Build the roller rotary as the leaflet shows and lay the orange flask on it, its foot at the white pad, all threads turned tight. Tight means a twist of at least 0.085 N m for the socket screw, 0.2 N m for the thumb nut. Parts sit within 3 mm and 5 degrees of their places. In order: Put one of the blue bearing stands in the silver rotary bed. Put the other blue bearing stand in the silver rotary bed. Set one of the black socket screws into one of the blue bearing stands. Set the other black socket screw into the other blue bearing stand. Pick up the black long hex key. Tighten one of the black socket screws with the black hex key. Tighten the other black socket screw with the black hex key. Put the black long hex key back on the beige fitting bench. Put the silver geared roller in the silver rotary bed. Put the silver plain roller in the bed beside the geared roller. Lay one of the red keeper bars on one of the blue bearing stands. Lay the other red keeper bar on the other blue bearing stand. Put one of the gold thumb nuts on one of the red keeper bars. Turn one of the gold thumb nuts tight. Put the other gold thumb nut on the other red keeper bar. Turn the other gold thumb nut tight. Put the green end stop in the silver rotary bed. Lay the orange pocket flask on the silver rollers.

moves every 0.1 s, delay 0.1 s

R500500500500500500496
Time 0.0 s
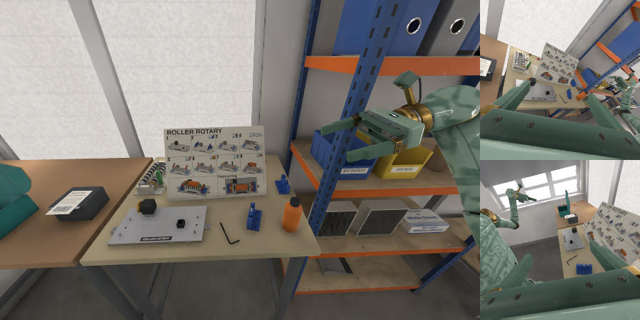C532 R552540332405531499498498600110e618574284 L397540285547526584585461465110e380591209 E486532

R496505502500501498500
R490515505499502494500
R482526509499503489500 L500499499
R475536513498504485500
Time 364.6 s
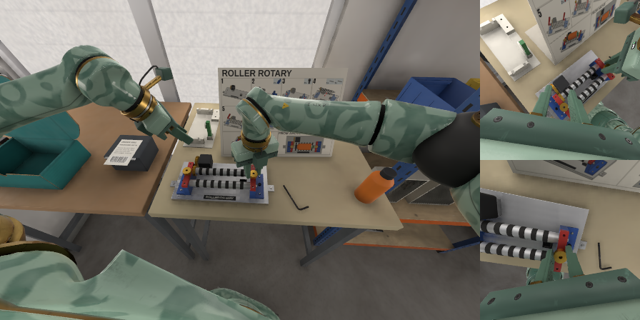C549 R510604323500600500595500531023e570537284 L466580338541587528557499418032e378543292 E520549

R501500499500519500500
R501500499500517500500
R500500500500498500500
hold
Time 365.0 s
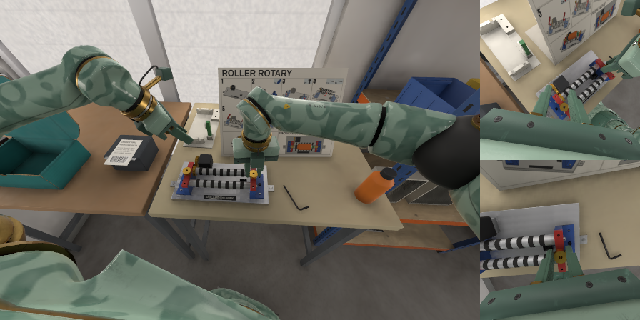C549 R510604323500600500600500509023e571538284 L466580338541587528557499418032e378543291 E520549

hold
R500500499500500500500
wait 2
R500499500500505500500
R501499500500510500500
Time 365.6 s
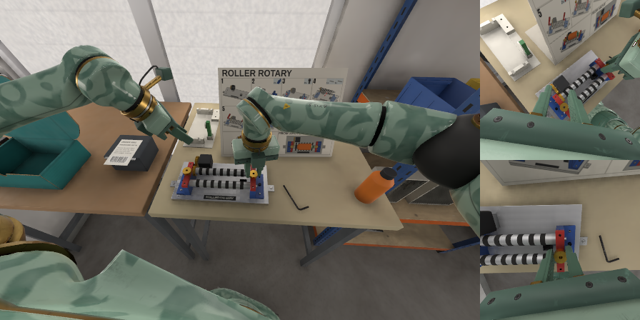C549 R510604323499600500599501515022e571537284 L466580338541587528557499418032e378543291 E520549

R501499500500509499500
hold
hold
hold
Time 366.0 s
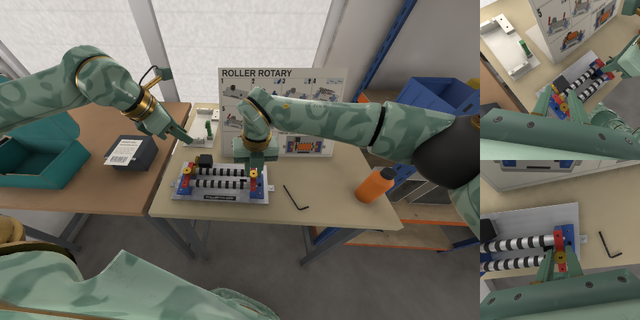C549 R510604323500600499600500505022e570538284 L466580338541587528557499418032e378543291 E520549

hold
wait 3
R501498500501506500500
R501498500501511500500
R501498500500508500500
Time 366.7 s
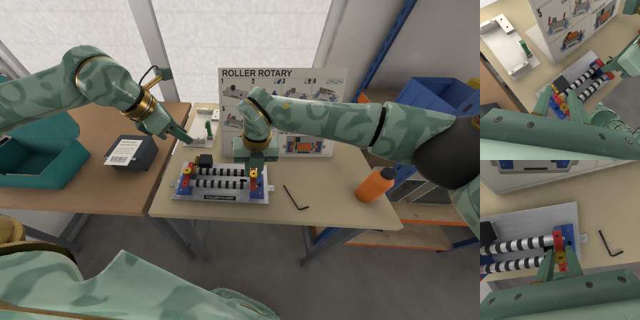C549 R510604323500600500600500500022e571538284 L466580338541587528557499418032e378543291 E520549

hold
hold
R501499500501507499500
R501499500501512500500
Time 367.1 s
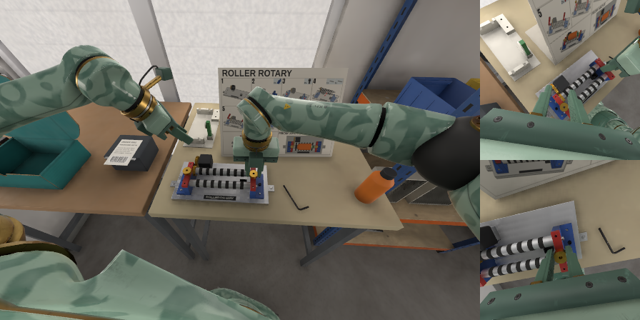C549 R510604323500600500600500492022e571538284 L466580338541587528557499418032e378543292 E520549

R501499500500509500500
hold
hold
R501499500500501499512
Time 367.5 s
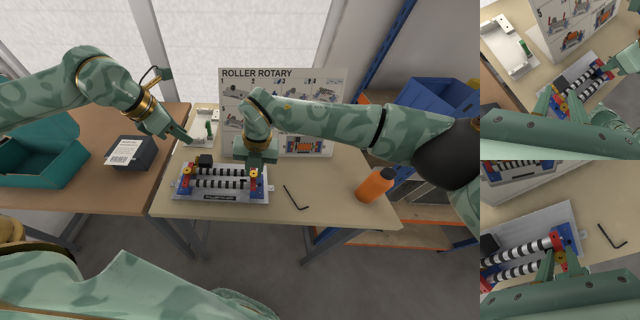C549 R510604323500600500599500485022e571539284 L466580338541587528557499418032e378543292 E520549

hold
hold
R499499499500501500500
hold
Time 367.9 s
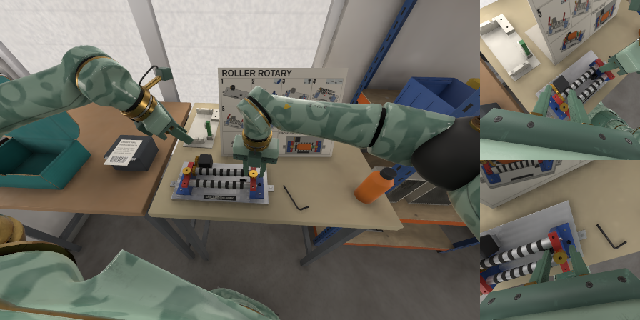C549 R511604324500600500599500484034e571538284 L466580338541587528557499418032e378543292 E520549

hold
R500500499
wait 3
R503486498 L501501505496493499494
R508473496502499500500 L502502510492484498500
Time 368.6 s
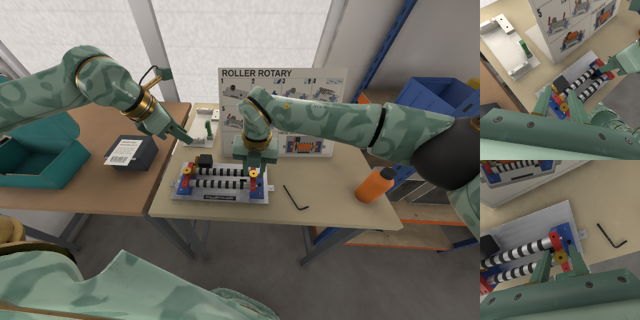C549 R511603323500600500599500484034e571538284 L466580338541587528558499419032e378543292 E520549

R524469491505497500500 L503504515488476497500
R540470484508496500500 L503505520486471496500
R549471480510495500500 L504505522484468495500
R552472479510494500500 L504505522483466496500
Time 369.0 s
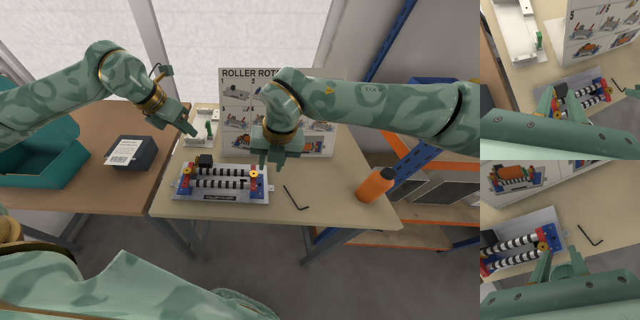C549 R523590318500600510599501489034e584530280 L467582346536590525584482448026e384548298 E520549

R553473478510494500500 L504505523483466496500
R553473478510494500500 L504505523483466496500
R553473478510495500500 L504505522483466496500
R553473478509495499500 L504505521484466496500
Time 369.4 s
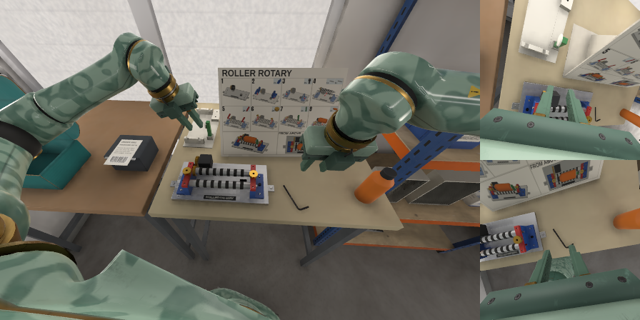C549 R549577308497596528600503499034e614522258 L469585358530594517594468510026e395554309 E520549

R553473478510494499500 L505505522484466495500
R553473478510494500500 L505505522483466495500
R554473478510495500500 L505505522483467496500
R554473478510495499500 L505505522483467496500
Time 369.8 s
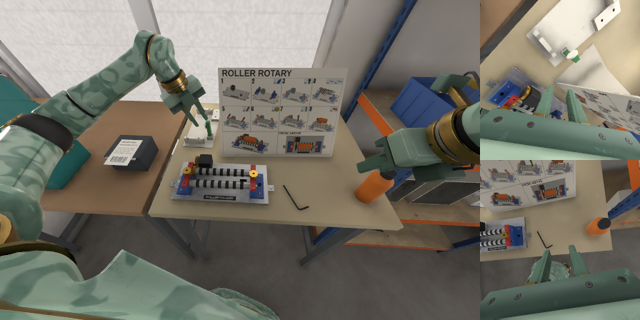C549 R569567300495591541600503507034e628521237 L471587367530595509576471557026e403556313 E520549

R550473479509495499500 L505505522484466496500
R546476480508495500500 L505504523484466496500
R536482485507496500500 L505504522484468496500
R525487490505497500500 L505505520486471496500
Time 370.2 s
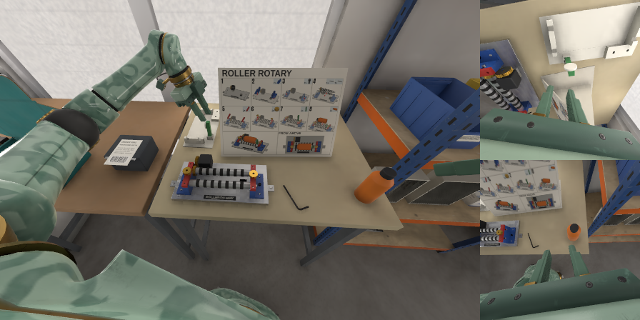C549 R590556292491584553599501515034e635527208 L473589377533594500535487593026e413557319 E520549

R515492494503499500500 L503509515490479497500
R508495497 L502512509494487498500
L501511504498494499500
R501499499500500500500 L500508501500498500500
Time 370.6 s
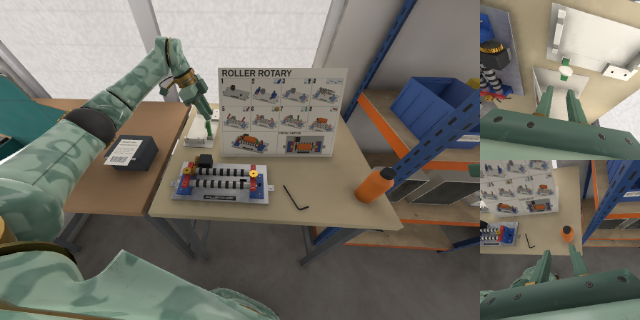C549 R596553289490582557599500516034e635530198 L475593382537593497508500600026e420558321 E520549

L499504500
hold
hold
hold
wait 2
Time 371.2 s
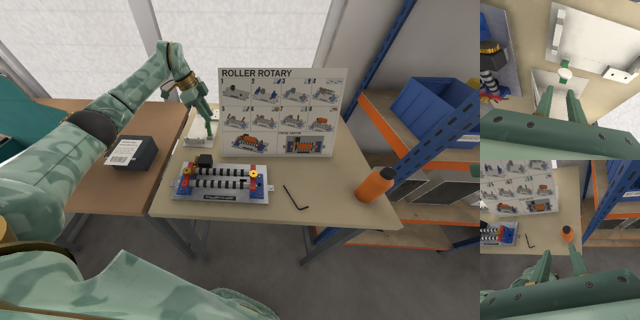C549 R596553289490582556599500516034e635530198 L475595382537593497507500600026e421560321 E520549

hold
R499500499
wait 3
L500509500500501500500
L501518501500503500500
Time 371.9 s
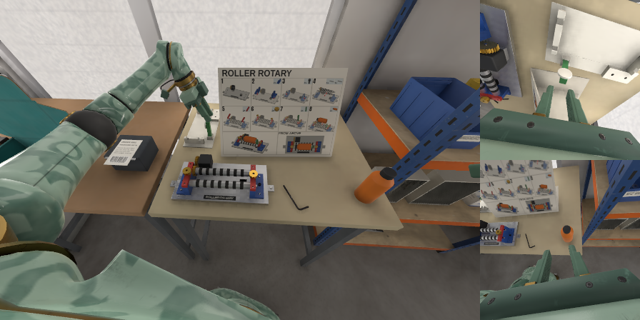C549 R596553289490582556599500516034e635530198 L475595382537593497507500600026e421560321 E520549

L501521500
L500519500
L500510500
hold
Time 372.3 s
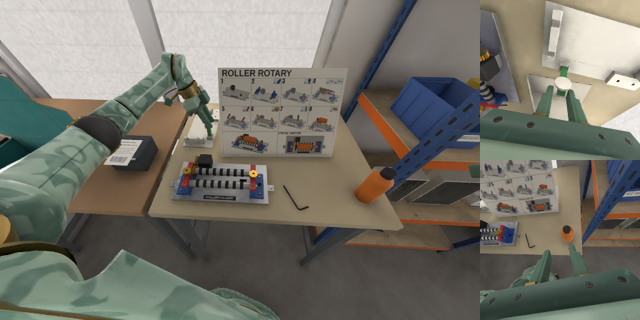C549 R596553289490582556599500516034e635530198 L475603383537593496510500600026e422563320 E520549

L500500499
hold
L499499500500500500474
hold
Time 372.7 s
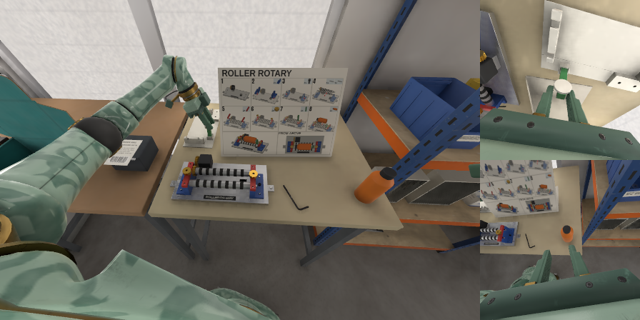C549 R596553289490582556599500516034e635530198 L475604383537593496510500600026e422563320 E520549

hold
L500500499
hold
hold
L500488499
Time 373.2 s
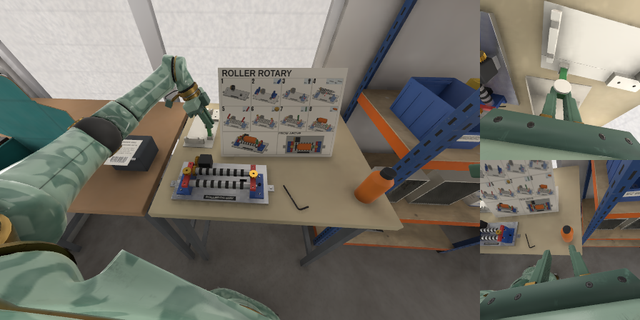C549 R596553289490582556599500516034e635530198 L475604383537593497510500600013e422563320 E520549

L500475497
L500465487
L500462474
L500466460e475500490
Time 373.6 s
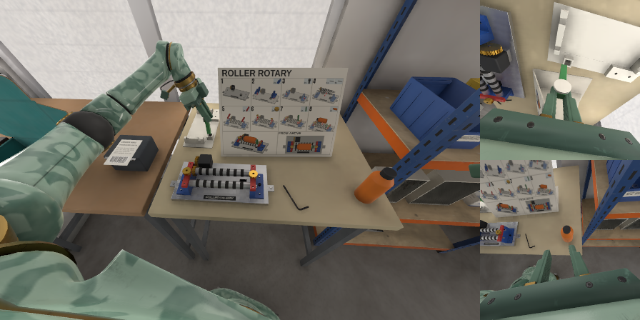C549 R596553289490582556599500516034e635530198 L475593379537593497509500600013e419560320 E520549

L502474450
L505480445
L510484443499500501500
L516489443
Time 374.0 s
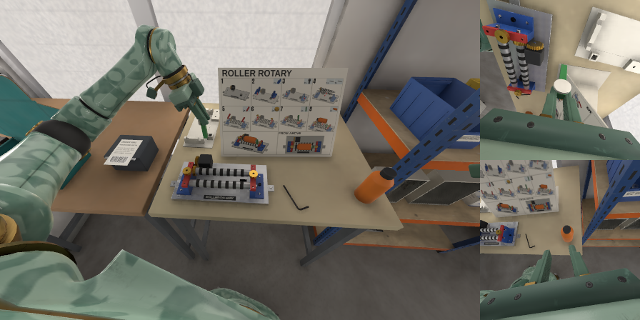C549 R596553289490582556599500516034e635530198 L477582357537593498509499600013e408561315 E520549

L521493444
L525497446498500500500
L529500449
L535506456499499500500e527517507
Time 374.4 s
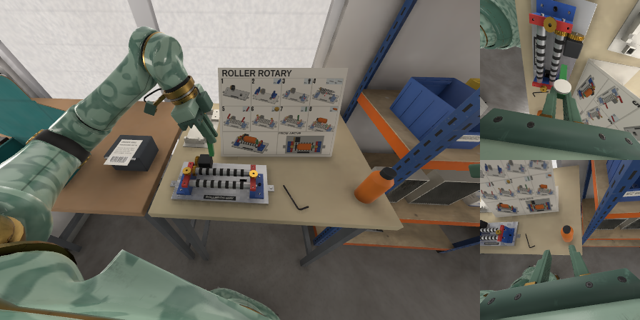C549 R596553289490582556599500516034e635530198 L486580334537593497508500600013e406565313 E520549

L541511466499499500500e533516509
L542518483e532510509
L537524499499500500500
L523524503
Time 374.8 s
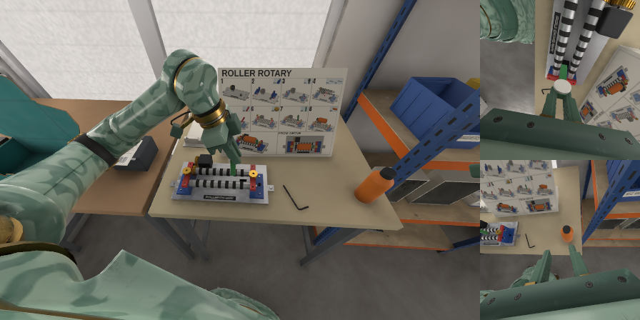C549 R596553289490582556599500516034e635530198 L505587323536593496507501600013e422572317 E520549

L510520502
L503514501
L500508500
R500500500
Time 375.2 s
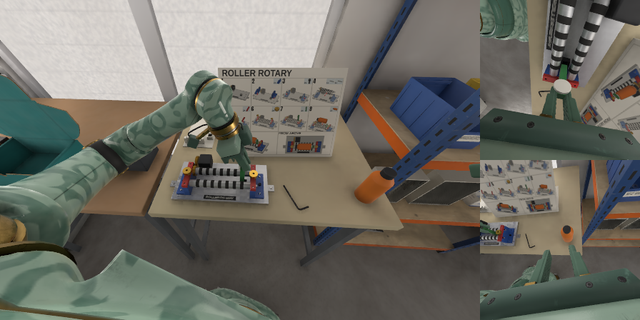C549 R596553289490582556599500516034e635530198 L508594323536593496507501600013e423575315 E520549

hold
hold
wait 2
L500501500
L500503500501500500500
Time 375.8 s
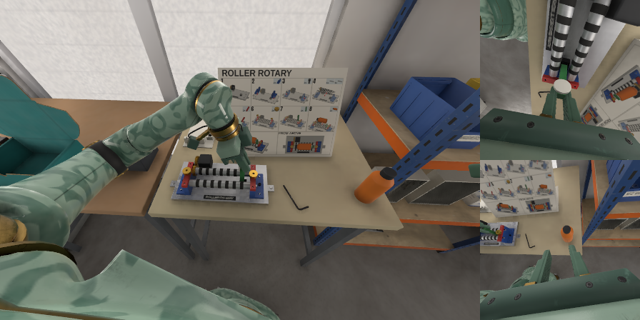C549 R596553289490582556599500516034e635530198 L507594323536593496507501600013e423575315 E520549

L500505500501500499500
L500505500501499499500
L501505500501499499500e496501498
L501505500501500499500e496499499
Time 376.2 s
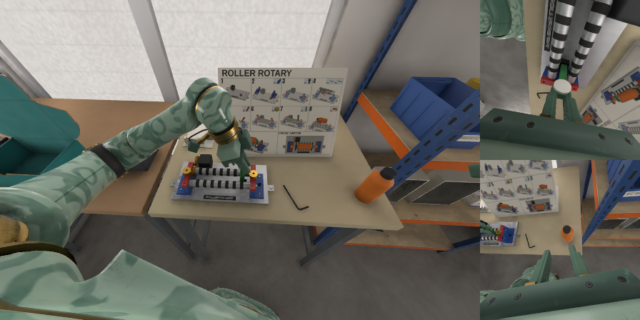C549 R596553289490582556599500516034e635530198 L508597323538593498506500600013e422577314 E520549

L500504500
L499505500
L499507500
L499499500
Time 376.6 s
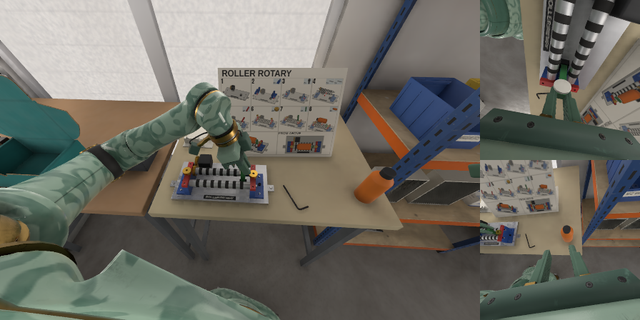C549 R596553289490582557599500516034e635530198 L508598324539592498507499600013e421577314 E520549

hold
hold
hold
hold
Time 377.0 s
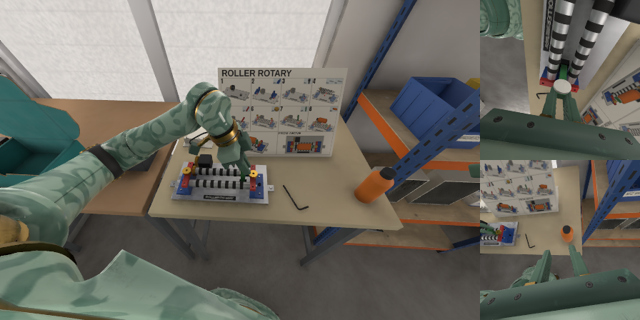C549 R596553289490582556599500516034e635530198 L508598323539592498506499600013e421577313 E520549

hold
L499499500
L499498500
hold
L499499500500500501500
hold
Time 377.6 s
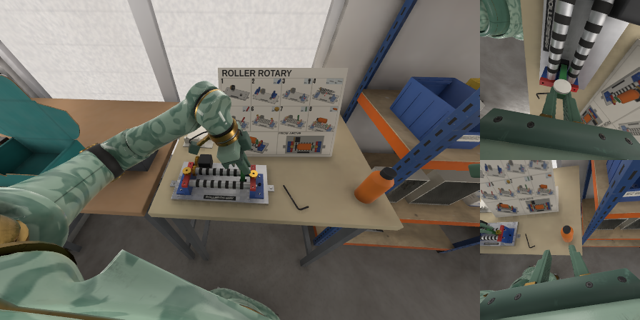C549 R596553289490582556599500516034e635530198 L508597323538592498506499600013e421577314 E520549

hold
L499501499
L499504499
L499506499
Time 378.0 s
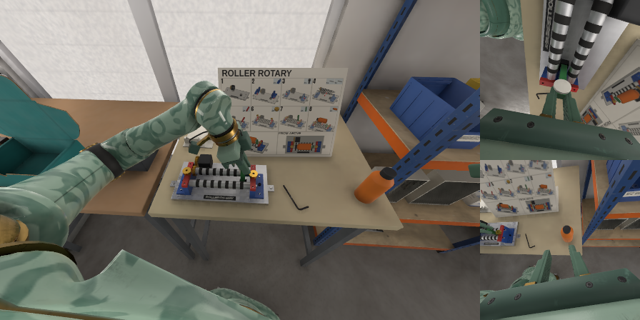C549 R596553289490582556599500516034e635530198 L508597323538592498507499600013e421577314 E520549

L499499500
hold
hold
hold
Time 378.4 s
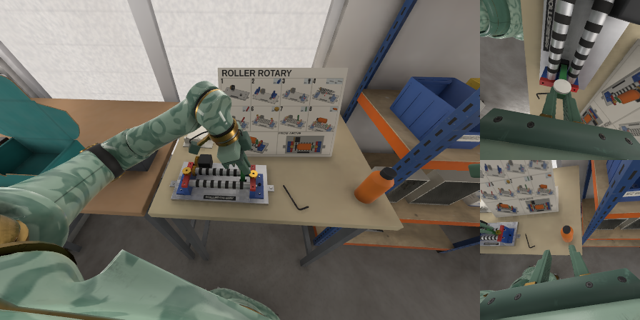C549 R596553289490582556599500516034e635530198 L508597323538592498506499600013e421577314 E520549

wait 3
L499501500
L500501500
hold
L500501500
hold
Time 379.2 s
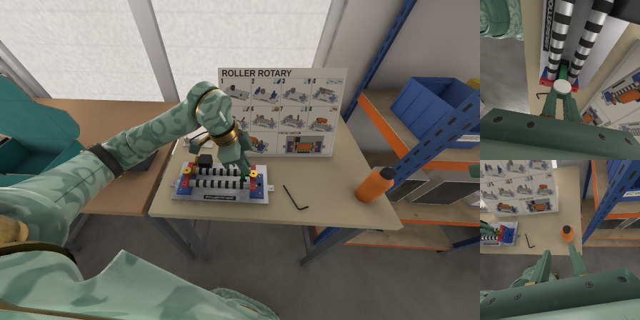C549 R596553289490582556599500516034e635530198 L508598324538593498506499600013e421577314 E520549

L500501499
hold
L499501499
hold
L498499499
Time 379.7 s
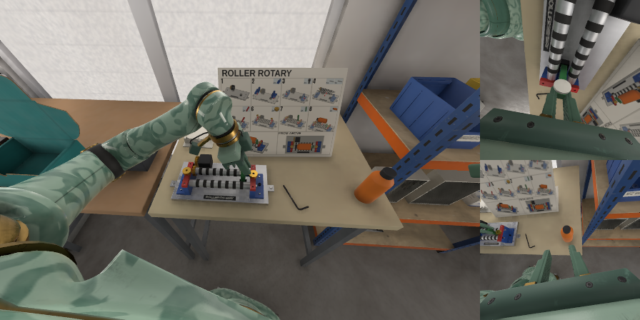C549 R596553289490582556599500516034e635530198 L508598323538592498506499600013e421577313 E520549

hold
hold
L498499500
hold
hold
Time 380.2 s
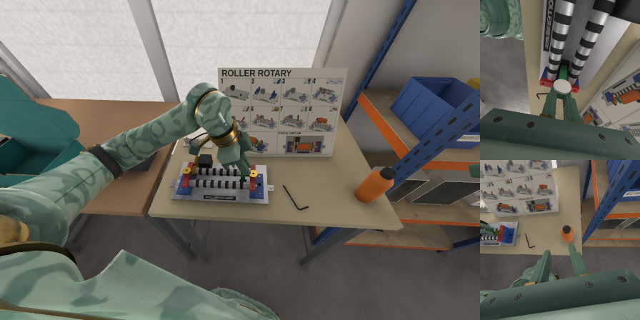C549 R596553289490582556599500516034e634530198 L508598323539592498507499600013e421577313 E520549

L498499501
hold
hold
L499500501
L499500500
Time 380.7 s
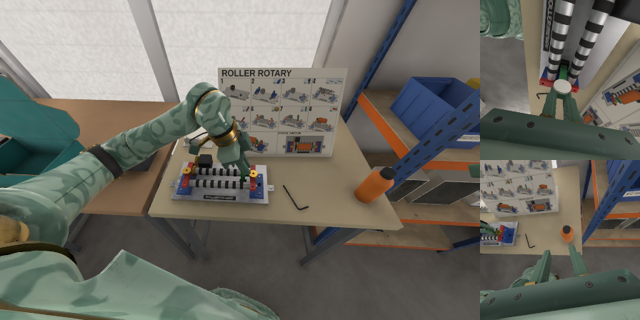C549 R596553289490582556599500516034e635530198 L508598323539592498507500600013e421577313 E520549

hold
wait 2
L499501500
L499504500
L499506499
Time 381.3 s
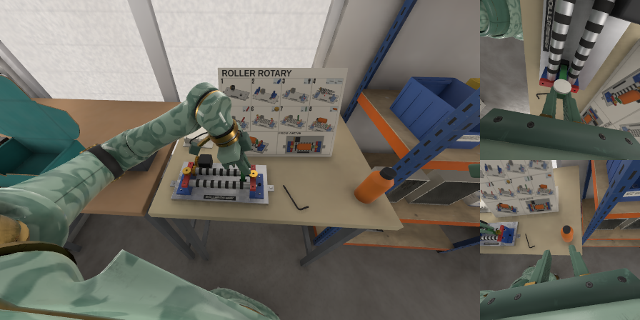C549 R596553289490582556599500516034e635530198 L508598323538592498507499600013e421577313 E520549

L499506499
L499505500
L499505500
L499505500
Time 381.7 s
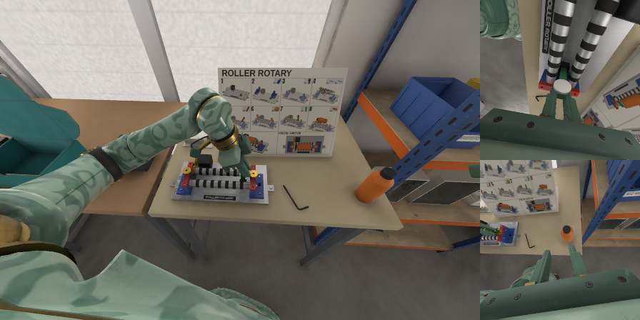C549 R596553289490582556599500516034e635530198 L508601323538592498507499600013e421578312 E520549

L499504500
hold
hold
L500500500500500500500
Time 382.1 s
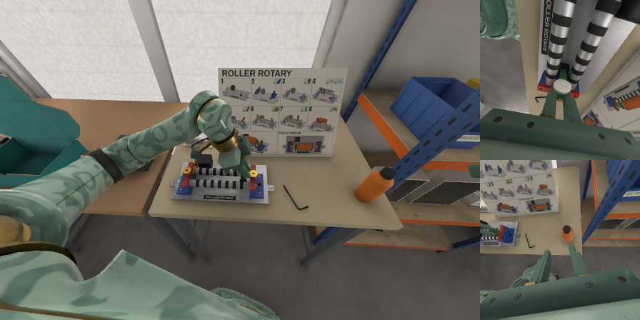C549 R596553289490582556599500516034e635530198 L508602323539592498507499600013e420579312 E520549

hold
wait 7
L500500500500500500510
L500500500500500500508
hold
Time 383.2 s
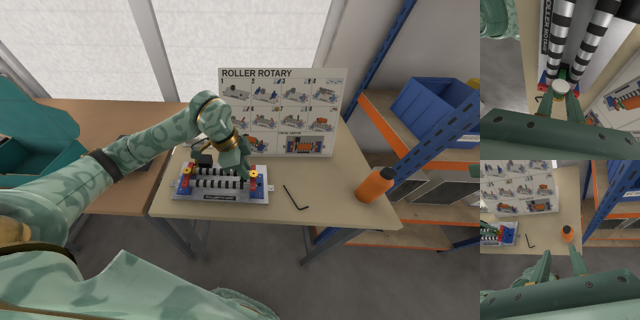C549 R596553289490582556599500516034e635530198 L508602323539592498507499600023e420579312 E520549

hold
hold
hold
hold
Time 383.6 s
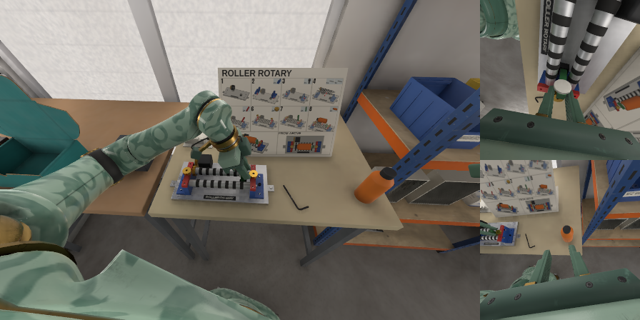C549 R596553289490582556599500516034e635530198 L508602323539592498507499600021e420579312 E520549

hold
hold
L500487499501501501540
L503475499503504501540
